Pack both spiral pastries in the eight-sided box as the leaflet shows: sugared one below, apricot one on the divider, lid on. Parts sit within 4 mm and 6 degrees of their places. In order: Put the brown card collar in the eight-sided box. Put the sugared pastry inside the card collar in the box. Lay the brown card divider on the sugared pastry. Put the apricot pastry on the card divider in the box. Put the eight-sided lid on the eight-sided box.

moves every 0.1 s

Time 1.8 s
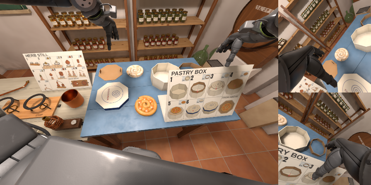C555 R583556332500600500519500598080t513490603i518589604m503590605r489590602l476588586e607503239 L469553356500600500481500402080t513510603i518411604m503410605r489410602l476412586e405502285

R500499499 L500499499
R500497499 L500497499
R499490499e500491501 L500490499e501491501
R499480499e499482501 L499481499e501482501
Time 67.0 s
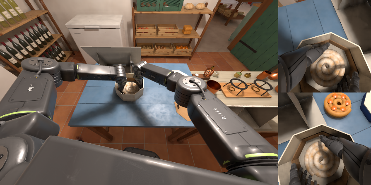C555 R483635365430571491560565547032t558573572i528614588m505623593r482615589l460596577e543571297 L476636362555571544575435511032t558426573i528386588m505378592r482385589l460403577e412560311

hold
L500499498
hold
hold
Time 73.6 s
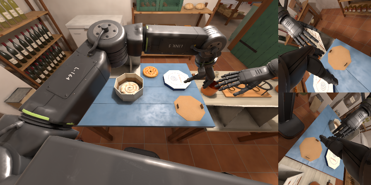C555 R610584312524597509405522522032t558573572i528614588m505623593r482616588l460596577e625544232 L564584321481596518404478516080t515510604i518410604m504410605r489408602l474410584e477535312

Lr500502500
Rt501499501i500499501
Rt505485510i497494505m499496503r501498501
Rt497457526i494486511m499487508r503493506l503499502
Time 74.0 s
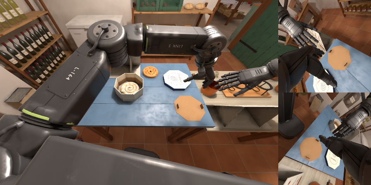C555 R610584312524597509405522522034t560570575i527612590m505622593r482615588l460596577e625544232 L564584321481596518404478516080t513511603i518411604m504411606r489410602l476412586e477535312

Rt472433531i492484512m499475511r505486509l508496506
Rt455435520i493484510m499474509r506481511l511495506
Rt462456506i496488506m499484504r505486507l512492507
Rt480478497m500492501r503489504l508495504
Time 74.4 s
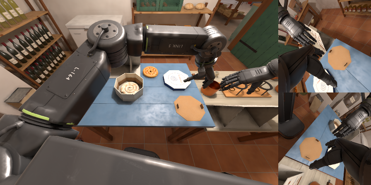C555 R610585312524597509405522522080t523498606i518593603m503593605r488596600l472591584e625544232 L564584321481596518404478516080t513511603i518411604m504411606r489410602l476412586e477535312

Rt490491497r501494502
Rt494497499m500498500
Ri500499500
Rl501500500
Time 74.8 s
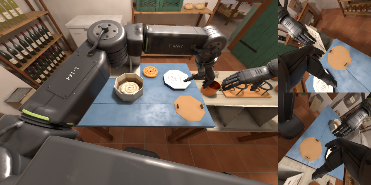C555 R610584312524597509405522522080t513489603i518589604m503590605r489590602l476588586e625544232 L564584321481596518404478516080t513511603i518411604m504411606r489410602l476412586e477535312

hold
hold
hold
B499497504
B496487518
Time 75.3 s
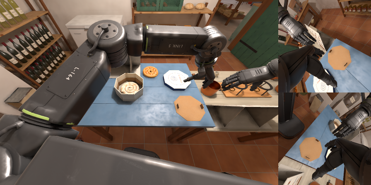C555 R610584312524597509405522522080t513489603i518589604m503590605r489590602l476588586e625544232 L564584321481596518404478516080t513511603i518411604m504411606r489410602l476412586e477535312

B491473535
B488464547
B488462550
R501500498 B490468542
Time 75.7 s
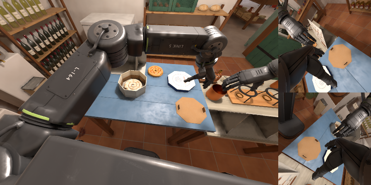C555 R610584312524597509405522522080t513489603i518589604m503590605r489590602l476588586e627545233 L565584320481596518404478516080t513511603i518411604m504411606r489410602l476412586e477535310

B494480526
hold
hold
hold
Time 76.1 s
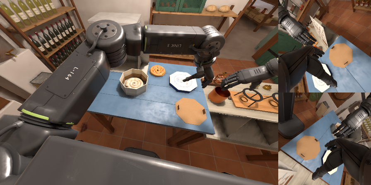C555 R609585312525597509405522521080t513489603i518589604m503590605r489590602l476588586e624544233 L563585321481597518404478516080t513511603i518411604m504411606r489410602l476412586e475535312

hold
hold
hold
hold
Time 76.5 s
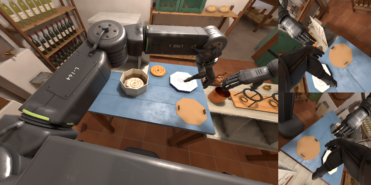C555 R610585312524597510405522522080t513489603i518589604m503590605r489590602l476588586e625545233 L564584321480596518404477516080t513511603i518411604m504411606r489410602l476412586e476535312

hold
hold
hold
hold
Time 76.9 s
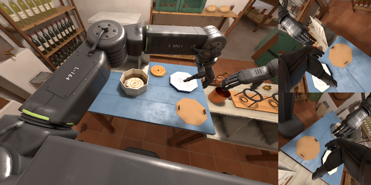C555 R610584312524597509405522522080t513489603i518589604m503590605r489590602l476588586e625544232 L564584321481596518404478516080t513511603i518411604m504411606r489410602l476412586e477535312

hold
hold
hold
hold
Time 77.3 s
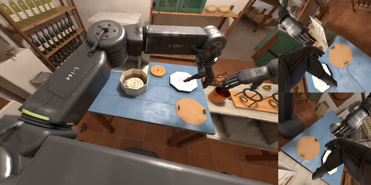C555 R610585312524597509405522522080t513489603i518589604m503590605r489590602l476588586e625544232 L564584321481596518404478516080t513511603i518411604m504411606r489410602l476412586e477535312

hold
hold
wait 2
R499511498t500505501i500490501m500494500r500494500l500496502 L499512498t500490501i500508501m500505499r500506500l500504502
R499524496500501500500t500511501i500484501m500488500r500489500l500492504 L500525498t500484501i500514501m500511500r500512500l501508504e503521503
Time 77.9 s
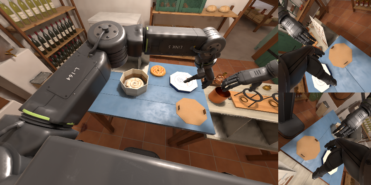C555 R610587312524597509405522522079t513493604i518582605m503586605r489586602l477586587e625545232 L564587321481596518404478516077t513505604i518416605m504414605r489414602l476415587e477535312

R499537496t500513501i500485501m500488500r500488500l500492504 L500537498t500485501i500514501m500512500r500513500l501508504e503534505
R499542497t500513500i500487500m500488500r500488500 L500542498t500488500i500512500m500512500r500512500l500506503e501541505
R499544498t500512500i500494500m500488500r500488500l500493503 L499545499t500495500i500511500m500512500r500513500l500508503e503539503
R499545498t500505500i500495500m500489500r500490500l500490502e500507501 L499545499t500495500i500504500m500511500r500505500l500511502e502541501
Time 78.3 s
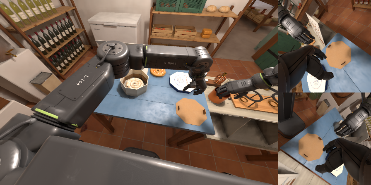C555 R610600311524597509405522522050t513507605i518568605m503572605r490572602l476578591e625548231 L565600320480596518404477516049t513492605i518431606m504428605r489429602l477423591e477548314

R499544498t500505500m500495500r500495500e500509506 L498545499t500496500i500504500m500505500r500505500l500508501e502540499
R499543499t499500500i500499500m499500500r500497500e499509507 L498544498t500499500i500501500m499500500l500505500e502542497
R498544499t500510499i500495499m500498499l500497500 L498545498t501490499i500507499m500502499e502538495
R498545499t500501500i500499500m500498500l500499500 L499545499t500499500i500501500m500502500e503537493
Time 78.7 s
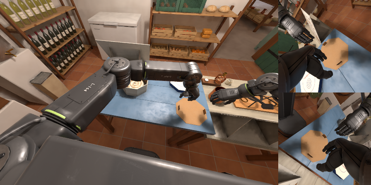C555 R610618311524597509405522522038t513514604i518564605m503566605r490566602l476569592e625551233 L565617320480596518404477516037t513485604i518437605m503434605r489434602l477432592e477561313

R499544499t500507499i500496500m500497500l500498500 L499545499t500493499i500504500m500503500e503536491
R499543499t500498500i500502500m500500501 L499544499t499503500i500498500m500500501e504534490
R499539499i500502500 L499539499i500498500e504531489
R499533499m500501500 L499533499e503528489
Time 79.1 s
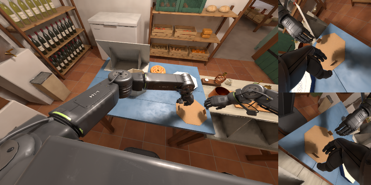C555 R610633311524597509405522522039t513514604i518565605m503565606r490566602l476567592e625554237 L565632320480596518404477516038t512486604i518435605m503434606r489434602l477432592e478573310

R499520499500500499500 L498521499e502520492
R498509498
hold
hold
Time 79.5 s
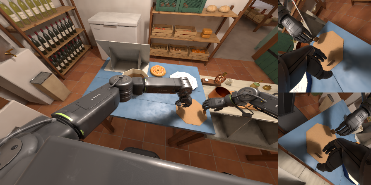C555 R610636311525597508405522522040t513513604i518565605m503566605r490566602l476567592e624555239 L565636320480596518404478516040t512487604i518435605m503434606r489434602l477432592e478578308

L499499499
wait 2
R490501502 L499502499
R482505504 L499506498
R483511503 L499512498
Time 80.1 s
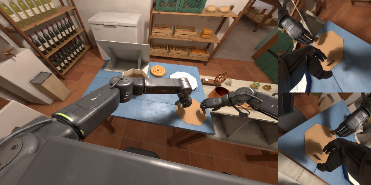C555 R606638312525596509405523522040t513513604i518565605m503566605r490566602l476567592e624555240 L565638320480596518404477516040t512487604i518435605m503434606r489434602l477432592e478578308

R489516502 L498516499
R495516500 L495516500
R498513499 L492513500
R499507499501500500500 L487507501
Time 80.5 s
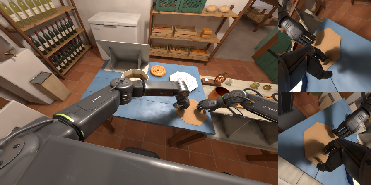C555 R605643312525597508405522522040t513513604i518565605m503566605r490566602l476567592e623557243 L563643320480596518404477516040t512487604i518435605m503434606r489434602l477432592e478581307

L484503502
L482500503
L481500503
L481499502e481505504
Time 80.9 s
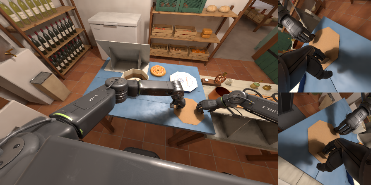C555 R605644312525596509405522522040t513513604i518565605m503566605r490566602l476567592e623558243 L558644322481596518404478516040t512487604i518435605m503434606r489434602l477432592e473582309

L481499502e482509502
L482499502e482509501
R499498499 L483499503e485505502
R499495499i500498500m500498500 L487496502m500502499
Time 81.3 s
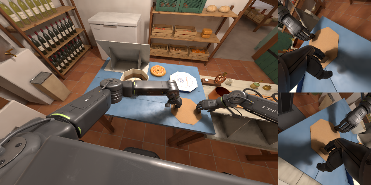C555 R605643313525597509405522522044t513513604i518570605m503570606r490566602l476567592e623558243 L552643323481597518404478517044t512487604i518431606m503430606r489433602l477432592e466584310

R500490499i500495500 L492491501i500504500m500504499
R501482499i500493500m500493499 L496483501i499506499m500506498
R501474498i500491500m501492499 L497474500i499508499m500508498r500502500
R501461498i500490500m501491499 L496462500m500509498
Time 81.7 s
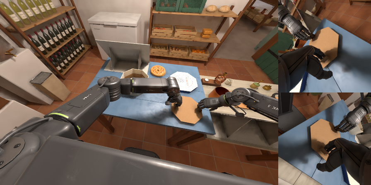C555 R604637313524597510405522522045t513513604i518571606m503571606r490566602l476567592e624556241 L552637323481597518404478517044t512487604i518430605m503430605r489433602l477432592e465582312

R499451499i500489499m500490498 L494451501i500509500m500509499r501502500
R492446505i499489499m500489498 L486447507i500510500m500510499r501502500e488468514
R481449511i499488499m500488498 L475450514
R466464521i499487499m500488498 L460464523i500511499m500511498
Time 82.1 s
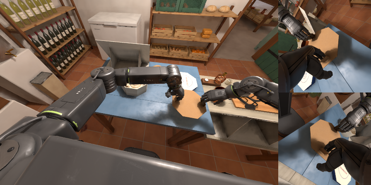C555 R601621315524597510405522522044t513513604i518570605m503570606r490566602l476567592e624552238 L549621325482597518404478517044t512487604i518430606m503430606r489434602l477432592e461573316

R454479528m500487498e490489536 L448480531i499512499m500512498
R447491533i500486498m500487497 L440492535i499513498m500513497
R444496534m501486497 L438496537i499514498m500514497r501502500
R444498534500501500500i500485498 L437498537
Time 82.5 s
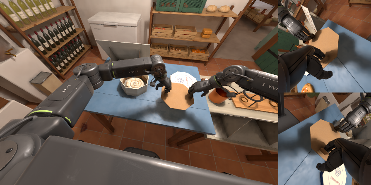C555 R581616327524597509405522522043t513513604i518568605m504568605r490566602l476567592e621548252 L530616337482597518404479517043t512487604i517431605m503431605r490434602l477432592e445570318

R444498533m501486497 L437498537i500514498m500514497
R444498533i499485498m500485497 L436499537500500501500i500515498m500515497
R444498533i499484498 L436499537
R444499534m500485497e462496547 L435500537i499515498m500515497
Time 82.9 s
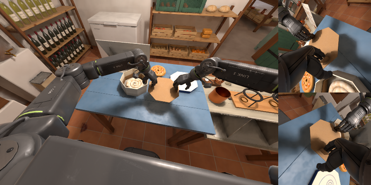C555 R561615339524597509405521522042t513513604i518567605m503567605r490566602l476567592e611547269 L510615349483597518404479518042t512487604i518432605m503432605r490435602l477432592e430570316

R444499534i499484498m500485497 L435500537i499515498m500515497r500501499
R445499534 L435499537i499516498m501515497
R445499534i500483497m500485496 L435499537m501516496
R446499534m501484496 L435499537e478489494
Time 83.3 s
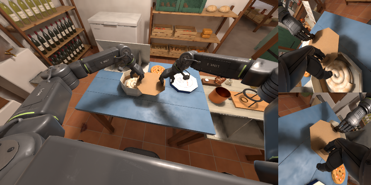C555 R541615352524597509405521522042t513513604i518567606m503567605r490566602l476567592e596547284 L490615362483597518404480518041t512487604i517433605m503433605r490435601l477432592e420569313

R446499533501501499500 L436499537e483487496
R448499532 L437499536i500516497r500500501e487486497
R452499530i499483497 L441499533m500516496e493487500
R461500525 L450499527i500516497e496488500
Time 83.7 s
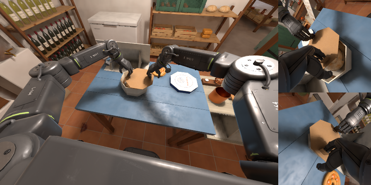C555 R522614363524597508405521523041t513513604i518566605m504566605r490566602l476567592e577549295 L471615373483597517404480518041t512487604i518434605m503434605r489435602l477432592e415564312

R472500518i499483497m500484496 L460499521501500502500i500516497e500489502
R486500510 L474499513m501516496
hold
Li499516497r500499500
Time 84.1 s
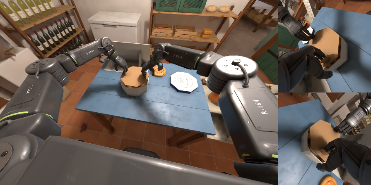C555 R515614367524597509405521523040t513513604i517566605m503566605r490566602l476567592e566551298 L465615378483597518404479519040t512487604i518434605m504434605r489435602l477432592e415562312

R507500499500501499500 Lm500516495
Ri500483496
hold
hold
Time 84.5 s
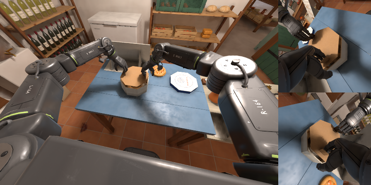C555 R515614367524597509405521523040t513513604i518565605m503565605r490566602l476567592e566552298 L464614378482597518404479519040t512487604i518434605m503434605r489434602l477432592e415561312

R507501498m501485495
hold
Ri499484497
Rm500486496
hold
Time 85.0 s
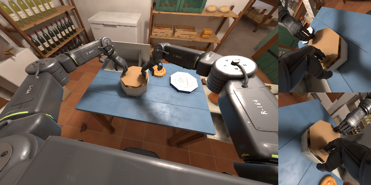C555 R515614367524597509405521523039t513513604i517565605m503565605r490566602l476567592e566552298 L464614378482597518404479519040t512487604i518435605m503434605r489434602l477432592e415561312

Rm500487496 Li500516497
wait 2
R501503501506499502500 L501496499506499502500i499516497
R502507503512499504500 L501495500512499504500
R503512502512499504500m501488497 L501499500512499504500
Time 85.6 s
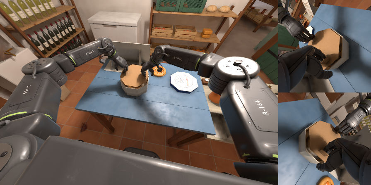C555 R514615368520596517404516524036t513513604i517562605m503561604r490566602l476567592e568552298 L465614378480595525404476516035t512487604i517439605m503439604r489434602l477432592e413561311

R505514500508500503500i500488498 L499505500508499503500m500511497
R506514497m500492498 L498509498504499502500i500510498m500509498
R506512494i500490498m500493498 L498510496i500509498m500508498
R506509491500500499500i500491498m500494499 L498508493500499501500i500508498m501507498
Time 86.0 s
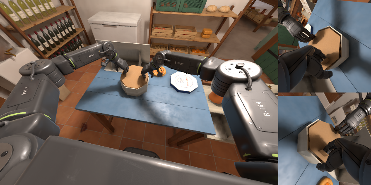C555 R514619368518596522404513524036t513513604i518561605m503561604r490566602l476567592e571554297 L466616377479593530405473515035t512487604i518440605m503440604r489434602l477432592e411562310

R507505490498500499500i500492498m500495499 L498505492499499500500i500507498m501506498
R506504493496500498500i500492499m500495499 L498506494496499500500i500506499m500505499
R505504496494500498500i500493499m500496499 L497508498494500500500i500505499m500504499
R504506499492500498500 L497510501492500499500i499505499m500504499
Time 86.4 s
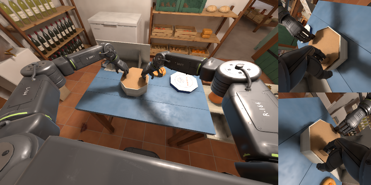C555 R514621366519596518404515523037t513513604i518563605m503563605r490566602l476567592e571555297 L466619376479594526405474515036t512487604i518438605m503438605r489434602l477432592e411563311

R503506500492500498500i500493499m500496499 L498510502492500499500i499505499m500504499
R503506500492500498500i500493499m500496500 L498510502493500499500i500505499m500504499
R503505500493500498500i499494499m500497500 L498509502494499500500
Ri499494499m500497500 L499506501496499500500i500504500m501503499
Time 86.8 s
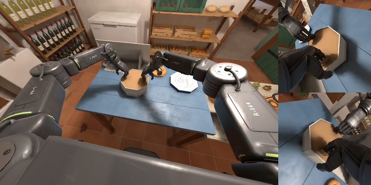C555 R515623367521597508404519521038t513513604i518563605m503563605r490566602l476567592e565557298 L465623376480597517404478518038t512487604i518437605m503436605r489434602l477432592e415565312

Ri499495499m500498499 L499503500
Ri500495499 L499501499499500500500i500504500m500503500
hold
Ri500495499m501498499 Li500504500
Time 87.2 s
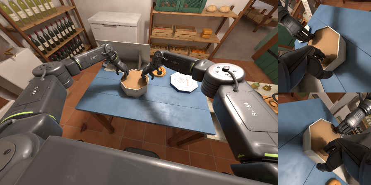C555 R515623367521597507404519521038t513513604i518564605m503564605r490566602l476567592e564558298 L465623376481597515404478518039t512487604i518436605m503436605r489434602l477432592e416565313

R502500498i500496499
R502504498m500499500 L499503500m500503499
R502511498i500496500m500499500 L500510500i500504499
R502517498i500496500m500499500 L500516499
R502519498i500496500m500499500 L500518499i500503499
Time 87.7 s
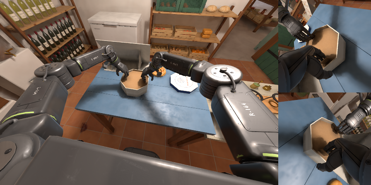C555 R515626367521597507404520521039t513513604i518565605m504565605r490566602l476567592e563560298 L465626377481597515404478518038t512487604i518436605m503436605r489434602l477432592e417567313

R502517498 L500517499m500502500
R502514498i500496500 L500514499i499502500
R502510498m500499500 L500509499m500501500
hold
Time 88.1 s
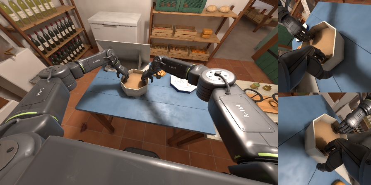C555 R515632367521597507404520521039t513513604i518565606m504565605r490566602l476567592e562563298 L465632377481597515404478518039t512487604i517435605m503435605r489434602l477432592e418569312

R501502497i499497499 Li500502500
L500500499
hold
hold
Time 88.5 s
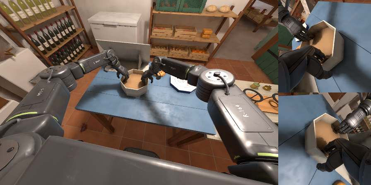C555 R515632367522597507404520521039t513513604i517565605m504565605r490566602l476567592e562563298 L465632377481597515404478518039t512487604i517435605m503435605r489434602l477432592e418569312

R498499499t500498500i501500500m500502500r500503500l500503500 L504499498t500502501i501499500m500499500r500498500l500498500
R494499500t500492500i500507500m500509499r500508500l500509499 L508498497t500508500i501493500m501492500r500492500l500492499
R491495500499500500500t500490500i500512500m500512499r500510500l500510499 L510495496t500510500i501488500m501488500r500490500l500491499
R492490500m500509500 L510490496i500490500m500491500l500493499
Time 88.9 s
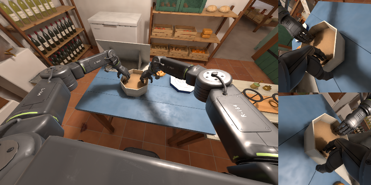C555 R513632367522597507404520521053t513506604i517571605m503573605r489573602l476576591e559564298 L467632376480597515404478518053t512494605i518428606m504428605r489427603l477425591e419569313

R495478499500500500500m500504500r500504500 L506478497
R501467498502499499500 L503467497
R515461498506490496500 L501459495
R530462499512479492500 L501458491501500500500
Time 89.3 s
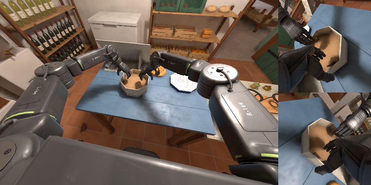C555 R513623367523597510404521519061t513503604i517577605m503577605r489577602l476578591e562558298 L468623375481597516404478518061t512498605i518423606m504424605r489424602l477423591e417565313

R547469500518467487500 L500462487
R559476501523458483500 L500467483502500500500
R566479501525451479500 L500471481
R568479502525448477500 L500472481502500500500
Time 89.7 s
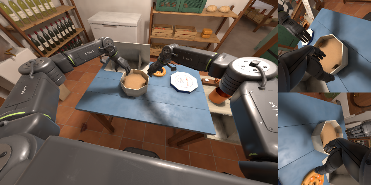C555 R531613369528585545409539483061t513503604i517577605m503577605r489577602l476578591e578550295 L468610371480596518404477518061t512498605i518423606m503424605r489424602l477423591e411560311

R568477501524447475500 L500472481502500499500
R567476500524446473500 L499471481e486482493
R566475499522446471500 L499471480501499499500e485478492
R564475498521446470500 L499470480502499500500
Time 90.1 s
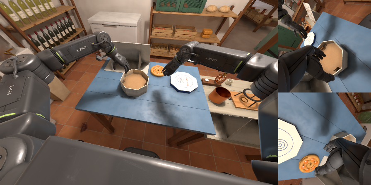C555 R553604371509560579450572451061t513503604i517577605m503577605r489577602l476578591e594546285 L468601365481596520404478517061t512498605i518423606m503424605r489424602l477423591e404554308

R562474496519446468500 L499471480
R561474494518446467500e532490470 L499471480502500500500
R560474492516447466500 L499471480
R558475490514447465500 L499471480502500499500e491483492
